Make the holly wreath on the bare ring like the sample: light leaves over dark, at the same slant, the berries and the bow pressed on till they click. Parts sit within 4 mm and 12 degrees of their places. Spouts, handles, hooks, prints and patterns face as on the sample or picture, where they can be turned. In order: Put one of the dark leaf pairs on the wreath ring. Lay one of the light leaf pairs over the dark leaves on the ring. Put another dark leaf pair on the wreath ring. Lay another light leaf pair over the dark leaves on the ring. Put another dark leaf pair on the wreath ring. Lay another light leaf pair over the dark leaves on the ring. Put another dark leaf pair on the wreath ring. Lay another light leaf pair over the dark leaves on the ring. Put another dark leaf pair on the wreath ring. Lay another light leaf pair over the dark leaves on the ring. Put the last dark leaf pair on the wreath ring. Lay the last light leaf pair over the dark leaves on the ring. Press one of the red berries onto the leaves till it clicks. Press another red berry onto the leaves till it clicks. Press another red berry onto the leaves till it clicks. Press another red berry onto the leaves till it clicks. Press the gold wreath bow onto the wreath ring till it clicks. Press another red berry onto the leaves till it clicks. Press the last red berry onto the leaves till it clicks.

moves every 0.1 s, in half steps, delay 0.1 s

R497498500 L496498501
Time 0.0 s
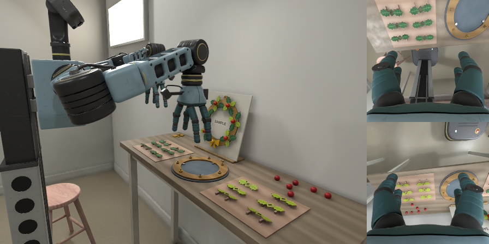C513 R505543409500600500451500587112t519434631i519566631m481566631r481434631e452513361 L469535502500600500549500413112t519566631i519434631m481434631r481566631e417492557

hold
hold
L497500500
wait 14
Rt500501500i500499500m500499500r500501500 L495498504500498500500t500499500i500501500m500501500r500499500
Rt500512500i500488500m500488500r500512500 L486500515500492500500t500488500i500512500m500512500r500488500
R497496503 L475504532500480500500
Rt500511500i500489500m500489500r500511500 L455514564500460500500t500489500i500511500m500511500r500489500
Rt500510499i500490499m500490499r500510499 L434526592500442500500t500489500i500511500m500511500r500489500
R496496501t500511498i500490499m500490499r500510499 L416540616500426500500t500489498i500511500m500511500r500489500
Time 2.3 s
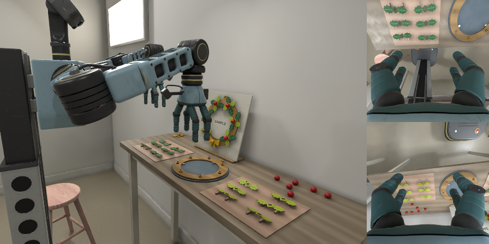C513 R506543409500600500451500587093t519446631i519555632m481555632r481445632e452513361 L466536506500600500557500418093t519554631i519445631m481445631r481555631e414492562

Rt500511494i500489496m500489496r500511496 L406552630500418500500t500489494i500511496m500511496r500489496
Rt500514486i500488489m500488489r500512489 L400562635500414500500t500488486i500511490m500511490r500489490
Rt500516483i500483483m500483483r500517483 L399570636500412503500t500484483i500514485m500514485r500486485
Rt500513486i500485484m500485484r500515484 L399580636500412503500t500486486i500515484m500515484r500485484
Rt500509490i500489487m500489487r500511487 L400588638500410503500t500490490i500512487m500512487r500488487
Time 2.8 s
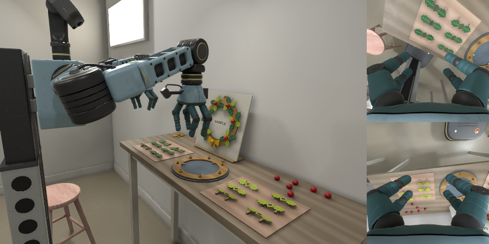C513 R505542410500600500451500587056t519466619i519538623m481538623r481462623e452513361 L449546532501600500591499459058t519536620i519461624m481461624r481539624e392498583

Rt500508494i500492491m500492491r500508491 L400594638501412502500t500492494i500509490m500509490r500491490e341546543
Rt500502497i500492495m500492495r500508495 L400600638501412502500t500498497i500508494m500508494r500492494e344544525
Rt500503499i500498498m500498498r500502498 L402602631501414502500t500497499i500503497m500503497r500497497e349538510
Rt500503500i500497499m500497499r500503499 L408598623501420502500t500498500i500503499m500503499r500497499
Rt500503499i500498498m500498498r500502498 L425582600501436502500t500499499i500502499m500502499r500500499
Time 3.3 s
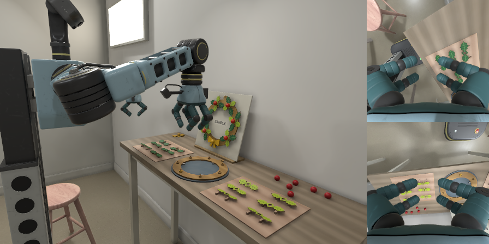C513 R505542410500600500451500587031t519476609i519523610m481523610r481477610e452513361 L430565559501600499598499519032t519524609i519476610m481476610r481524610e361507592

Rt500506497i500492495m500492495r500508495 L446560571501454502500t500497498i500506497m500506497r500496497
Rt500502499i500496498m500496498r500504498 L467536542501472502500t500500499i500501499m500501499r500499499
Rt500505498i500493497m500493497r500507497 Lt500497499i500504498m500504498r500495498
Rt500498502i500502503m500502503r500498503 Lt500500501i500499501m500499501r500500501
Lr500500501
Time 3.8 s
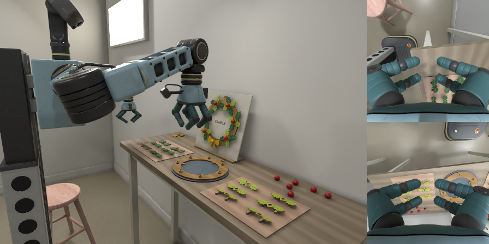C513 R505542410500600500451500587020t519481607i519518606m481518606r481482606e452513361 L420576573500600499587500549026t519521608i519479608m481479608r481522608e346511591

Ri500504503m500504503r500496503
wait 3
R497498500 L497498500
hold
R494498500
hold
hold
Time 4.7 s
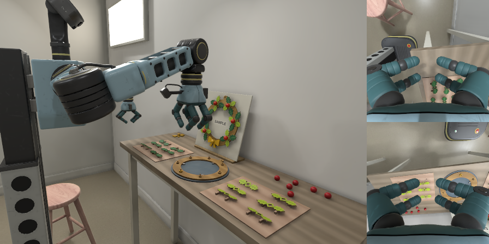C513 R505542410500600500451500587025t519479609i519521609m481521609r481479609e452513361 L420576573500600499587500549026t519521609i519479609m481479609r481521609e346511591

hold
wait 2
R498500501500498500500
R500504503500494500500
R501508507500488500500
R501512510503482500500
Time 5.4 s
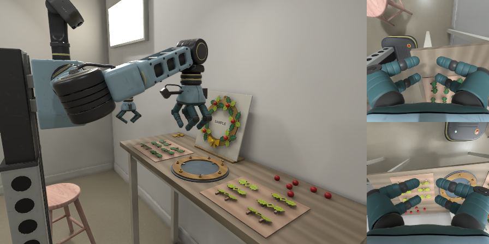C513 R505543410500600500450500587025t519479609i519521609m481521609r481479609e452513361 L420576573500600500587500549026t519521609i519479609m481479609r481521609e346511591

R502516514503478500500
R502518517503472500500
R501522520503468500500
R503524524503462500500
R501528526503456500500
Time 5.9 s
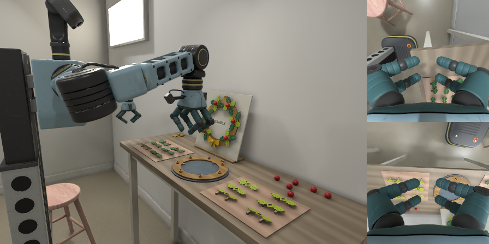C513 R506546413499600501435498576025t519479609i519521609m481521609r481479609e453512361 L420576573500600500587500549026t519521609i519479609m481479609r481521609e346511591

R501528528502452499500e512498508
R501532528502448499500e512498508
R501532528502446499500e512494508
R502534527502444499500e511490509
R503534524502442499500e512490508
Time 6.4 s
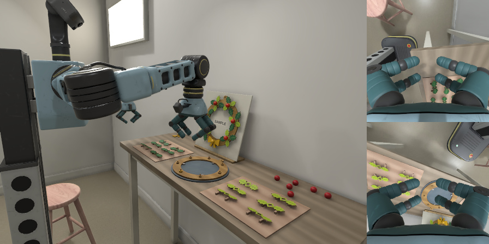C513 R507553419499600502413498550025t519479609i519521609m481521609r481479609e455511363 L420576573500600500587500549026t519521609i519479609m481479609r481521609e346512591

R500534521500442497500e512492508
R500534518500440497500e509494508
R500534516500440497500e511496506
R499536511499440498500e508496506
R498536507499442498500e505498506
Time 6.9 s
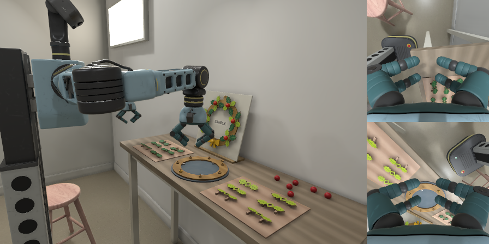C513 R507560423499600501401499510025t519479609i519521609m481521609r481479609e458510365 L420576573500600500587500549026t519521609i519479609m481479609r481521609e346511591

R500534503499444498500e504500505
R497534500499446498500e503502503
R497532497499448498500e501504502
R497532497500450497500e500504500
R498530494500454497500e499504498
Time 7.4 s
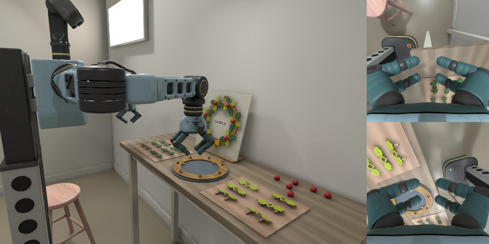C513 R508567424500600500404500472025t519479609i519521609m481521609r481479609e459510365 L420577573500600499587500549026t519521609i519479609m481479609r481521609e346511591

R495530494500458500500e497512497
R495526494500462500500
R495524494500464500500
R495520494500468500500
R495520494500472500500
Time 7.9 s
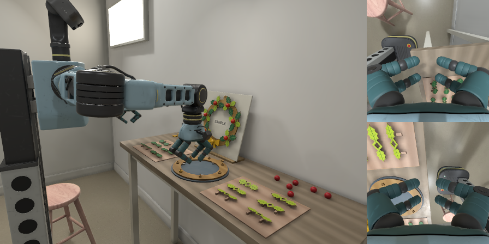C513 R507573423500600500416500446025t519479609i519521609m481521609r481479609e458512365 L420577573500600499587500549026t519521609i519479609m481479609r481521609e346512591

R495516497500478500500
R495512497502482499500
R496508498502488499500
R497506497500492500500
hold
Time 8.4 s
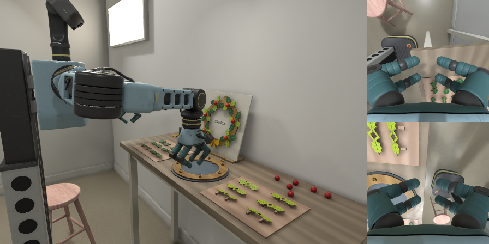C513 R507576422500600500424500434025t519479609i519521609m481521609r481479609e457512364 L420576573500600499587500549026t519521609i519479609m481479609r481521609e346512591

hold
hold
hold
B502497501
B506489503
B512477506
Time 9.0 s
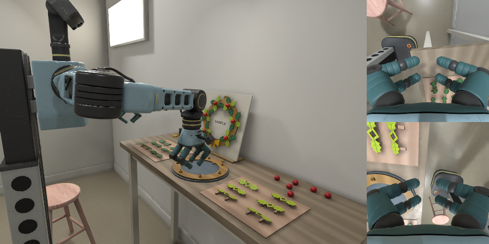C513 R507576422500600500425500434025t519479609i519521609m481521609r481479609e458512364 L420576573500600499587500549026t519521609i519479609m481479609r481521609e346512591

B518464508
B523454511
B527447512
B530443514
B531440514
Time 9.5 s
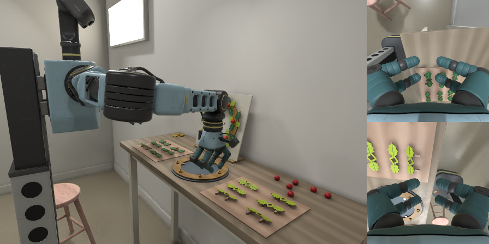C513 R525577414500600500427500431025t519479609i519521609m481521609r481479609e478512355 L434576563500600500585500552026t519521609i519479609m481479609r481521609e360512578

B531440515
B529443514
B527449513
B523456511
B518465508
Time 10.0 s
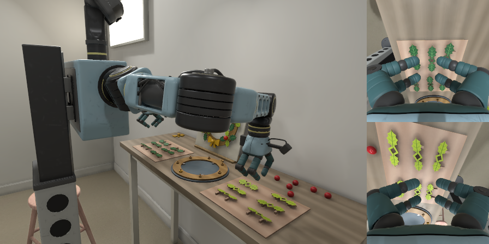C513 R556577404500600500431500428025t519479609i519521609m481521609r481479609e511512343 L457576548500600500583500556026t519521609i519479609m481479609r481521609e381512560

B512476505
B506489503
hold
hold
hold
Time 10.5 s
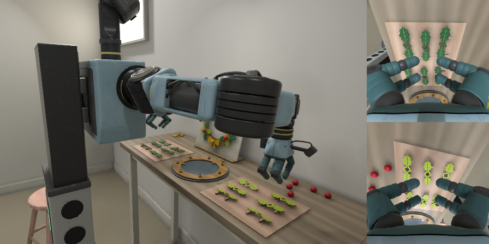C513 R567577401500600500432500426025t519479609i519521609m481521609r481479609e523512339 L466576543500600500582500558026t519521609i519479609m481479609r481521609e389512553

hold
hold
hold
hold
hold
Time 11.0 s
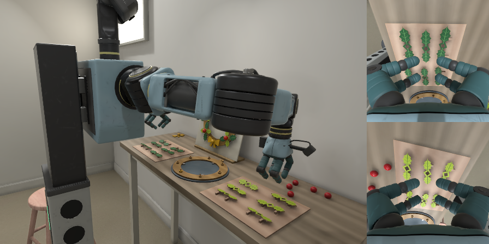C513 R567577401500600500432500427025t519479609i519521609m481521609r481479609e523512339 L465576543500600500582500558026t519521609i519479609m481479609r481521609e390512553

hold
hold
R499500498500502500500
R496502498500504500500
R495502497500506500500
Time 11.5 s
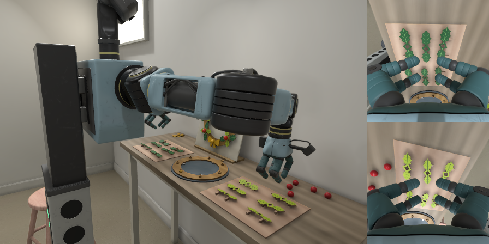C513 R566577401500600500432500427025t519479609i519521609m481521609r481479609e523512339 L465576543500600500582500558026t519521609i519479609m481479609r481521609e390512553

R492504497501508502500
R490504498501508502500
R489506499501510502500
R487508501503510500500
R484510503504512502500e496506495
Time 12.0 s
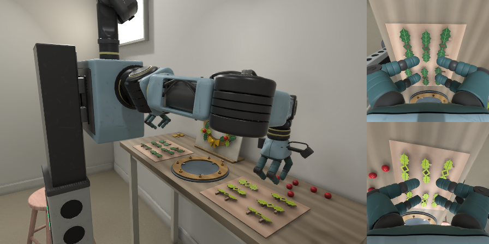C513 R565578401499600500428499431025t519479609i519521609m481521609r481479609e522513338 L465576543500600500582500558026t519521609i519479609m481479609r481521609e390512553

R482512507504514502500e497504500
R479512513504514505500e500502503
R478512517504512505500e504500505
R476514524507512505500e507498505
R473514529507512505500e509494508
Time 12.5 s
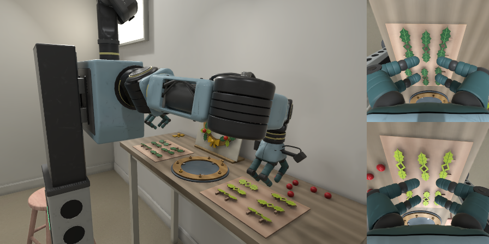C513 R562580403497600503422500437025t519479609i519521609m481521609r481479609e522514338 L465577543500600500582500558026t519521609i519479609m481479609r481521609e390512553

R471514533507510505500e514490509
R469512540507508505500e517486514
R467512545507506505500
R466510546505504506500
R467508547504504505500
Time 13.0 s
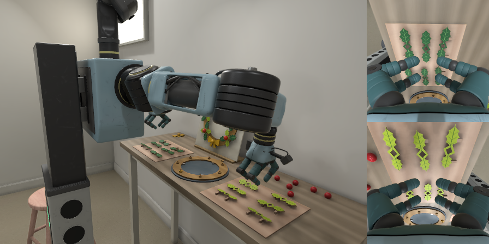C513 R556583411494600508418500442025t519479609i519521609m481521609r481479609e524512340 L465576543500600500582500558026t519521609i519479609m481479609r481521609e390511553

R467504547
R469502546
R470500542500500500500e527460537
R473498536499500498500e529422549
R478496530497500497500
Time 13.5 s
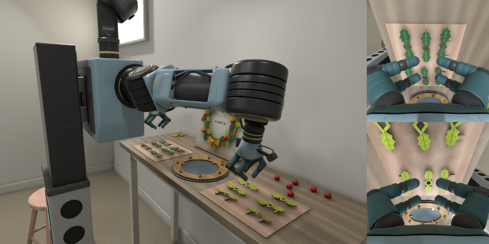C513 R550584421493599509418499443025t519479609i519521609m481521609r481479609e530508346 L465576543500600500582500558026t519521609i519479609m481479609r481521609e390511553

R483494520495500497500
R485494513493500495500
R486496512493500495500
R490496506495500494500
R493496504495500494500
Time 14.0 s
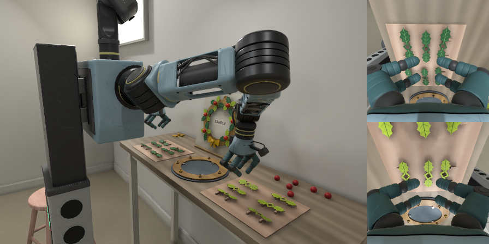C513 R547584425496600505418499443025t519479609i519521609m481521609r481479609e534497354 L465576543500600500582500558026t519521609i519479609m481479609r481521609e389512553

R496496501495502494500
R496496498493502495500
R497496497
R499496496497500497500
R500498497497500497500
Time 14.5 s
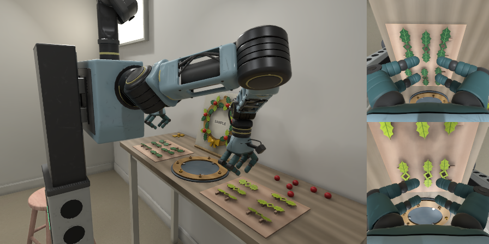C513 R546583425499600501417500444025t519479609i519521609m481521609r481479609e535495357 L465577543500600499582500558026t519521609i519479609m481479609r481521609e389512553

hold
hold
hold
hold
Re501478513
Re498454525
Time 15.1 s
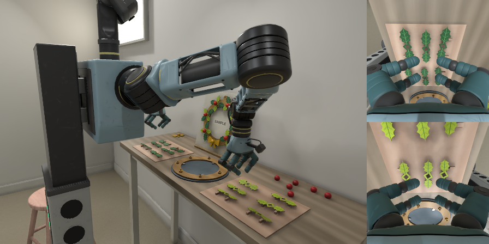C513 R546583425500600500417500444025t519479609i519521609m481521609r481479609e535494357 L465577543500600499582500558026t519521609i519479609m481479609r481521609e389512553

Re496434541
Re492426549
Re493442541
hold
hold
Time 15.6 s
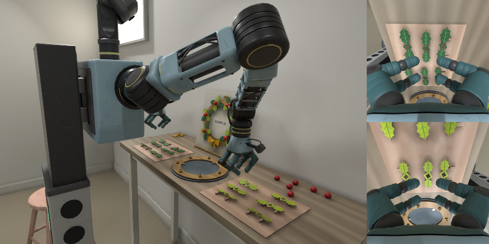C513 R546583425500600500417500444025t519479609i519521609m481521609r481479609e535483364 L465577544500600499582500558026t519521609i519479609m481479609r481521609e390512553

hold
hold
hold
hold
R501500483498502504500 L499504498
R508500464495502507500 L497512497
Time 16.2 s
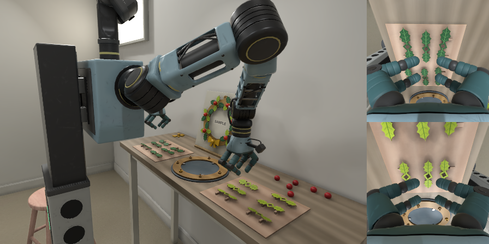C513 R546583425500600500417500444025t519479609i519521609m481521609r481479609e534482365 L465577543500600499582500558026t519521609i519479609m481479609r481521609e389512553

R517502432491504514500 L495530497
R525506404486504520500 L493550495
R531510380481504524500 L493570495
R533514370478504527500 L495578497
R529518379480504526500 L496568498
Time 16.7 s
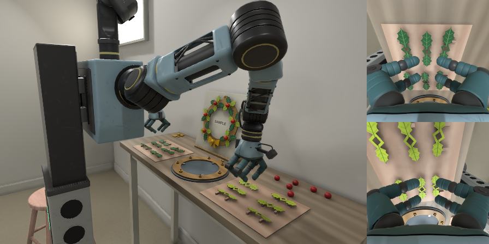C513 R550584412490599494416488447025t519479609i519521609m481521609r481479609e532486356 L464583543500600499582500558026t519521609i519479609m481479609r481521609e390513553

R525520398482504521500 L496552498
R518520426486504515500 L497532500
R509516452489502509500 L497518500
R503512473 L497508500
R501508489
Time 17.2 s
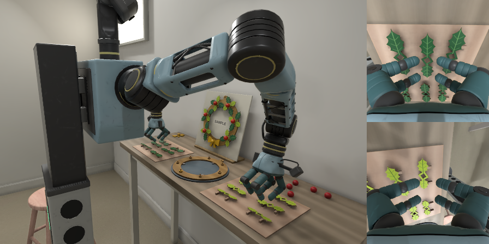C513 R554588393476596484418471451025t519479609i519521609m481521609r481479609e530490351 L464594543500600499582500558026t519521609i519479609m481479609r481521609e392516554

hold
R499502498500500500500
hold
hold
hold
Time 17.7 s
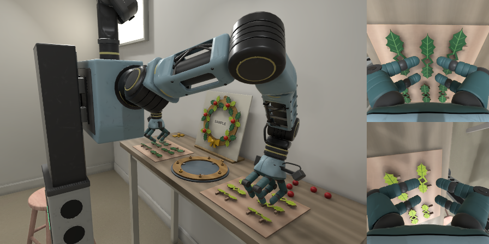C513 R554589391475595483418470451025t519479609i519521609m481521609r481479609e531491352 L464594543500600499582500558026t519521609i519479609m481479609r481521609e392516554

L497504500
L496512501
L496520501
L496526501
L497526500
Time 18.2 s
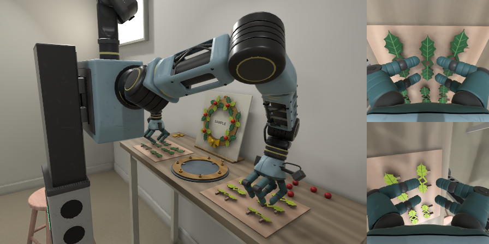C513 R554589391475595483418470451025t519479609i519521609m481521609r481479609e531491352 L464596543500600499582500558026t519521609i519479609m481479609r481521609e392516554

L497522500
hold
hold
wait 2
R499506498 L499500498503500500500t500495500i500505500m500505500r500495500
R499514498 L499502498
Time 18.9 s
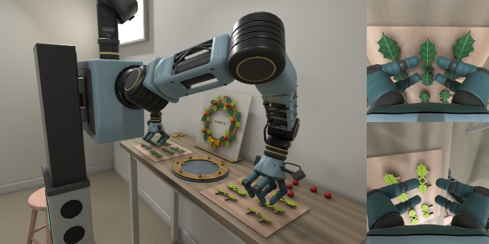C513 R554589391475595483418470451025t519479609i519521609m481521609r481479609e531491352 L464600543500600500582500558026t519521609i519479609m481479609r481521609e393517554

R499526498503500497500 L499504498t500495500
R497532500505500496500 L497504500500500500500t500499500i500500501
R496530498 Lt500499499i500502499m500502499r500498499
R496520498503500497500 L497500500t500498498i500504497m500504497r500496497
L497496500r500496498
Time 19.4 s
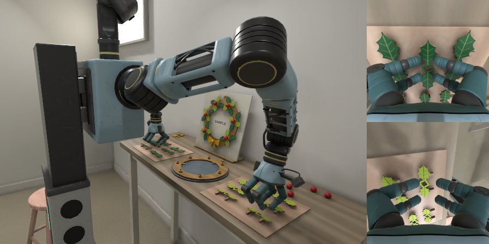C513 R554594391476596484418471451025t519479609i519521609m481521609r481479609e532493352 L464600543500600501582500558019t519517609i519482609m481482609r481518609e393517554

L499490498m500503498
L500474494500502500500i500503499m500503499
L504458486500508500500
L517440461500524500500
L533430434500544500500
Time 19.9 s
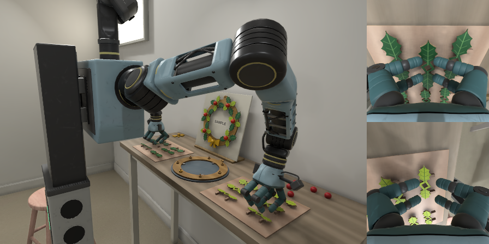C513 R554595391477596485418472451025t519479609i519521609m481521609r481479609e532493352 L464597543500600500582500557016t519516608i519484608m481484608r481516608e392517554

L551444397500570500500e575488516
L566466368500588500500e616490518
R500500500 L576486346498602501500e651498512
L580496337498608501500e673504497
L582498333498612501500
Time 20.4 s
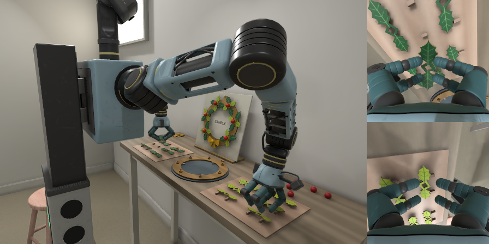C513 R554595391477596485418472451025t519479609i519521609m481521609r481479609e532493352 L474588523500600501599500514016t519516608i519484608m481484608r481516608e408515556

L581500331499612498500
L577502339499606498500
L569506354499596498500
L555520383497576500500
L538534416496556498500
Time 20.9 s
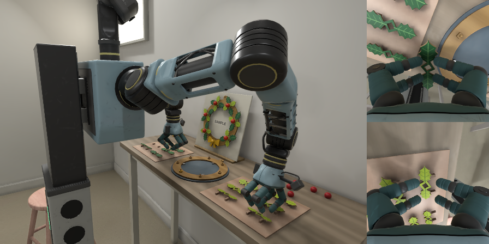C513 R555595391477596485418472451025t519479609i519521609m481521609r481479609e531494352 L490588491499600502582502443016t519516608i519484608m481484608r481516608e443517548

L522540452496532498500
L508536479497516497500
L502526493
L499518498
hold
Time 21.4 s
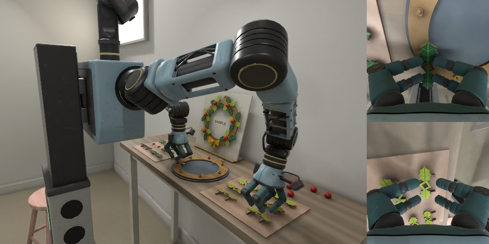C513 R554595391477596485418472451025t519479609i519521609m481521609r481479609e531494352 L495594480500600500565501424016t519516608i519484608m481484608r481516608e453521541

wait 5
L496500501
hold
hold
hold
R496492498506500492500 L496502501
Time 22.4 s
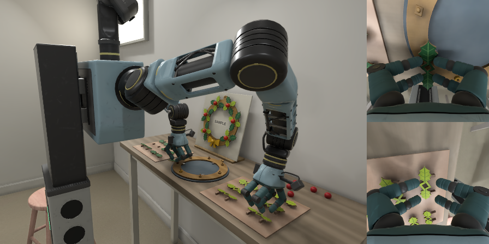C513 R554595391476596485418472451025t519479609i519521609m481521609r481479609e531494352 L495596480500600500565500424016t519516608i519484608m481484608r481516608e453522541

R496486498510500484500 L494506502
R495480497517500474500 L494514502
R493478498521500469500 L496518501502498499500
R493480498521500469500 L496520501
R494486500517500474500 L497516500
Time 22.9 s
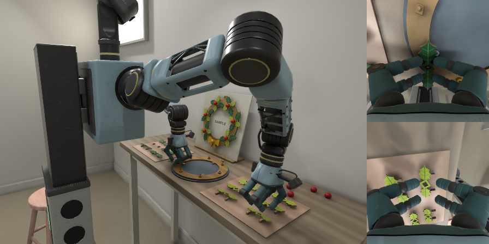C513 R555593391488599493415486449025t519479609i519521609m481521609r481479609e526491346 L494597480500600500565500424016t519516608i519484608m481484608r481516608e453522541

R494492500511500482500
hold
L498502501t500498500m500503498r500496498
hold
hold
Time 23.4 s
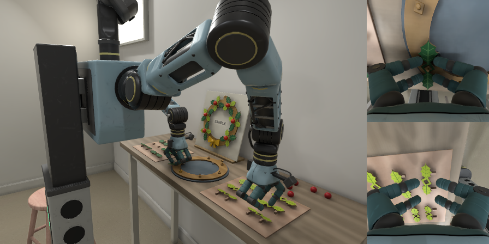C513 R554591391500600500414501448025t519479609i519521609m481521609r481479609e521484345 L494600480500600501566500425016t519516608i519484608m481484608r481516608e453523540

hold
Re499514490
Re491542468
Re485562455 L497500500
Re480570453
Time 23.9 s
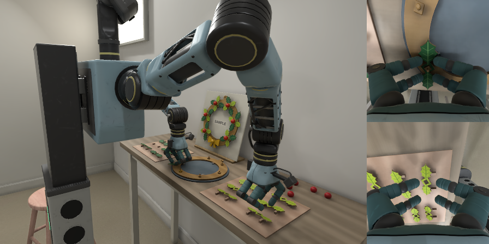C513 R554591391500600500414500448025t519479609i519521609m481521609r481479609e521486343 L494600480500600501566500425016t519516609i519484608m481484608r481516608e453523540

Re481570460
Re484564469
Re486558475
Re489550481
Re491544487
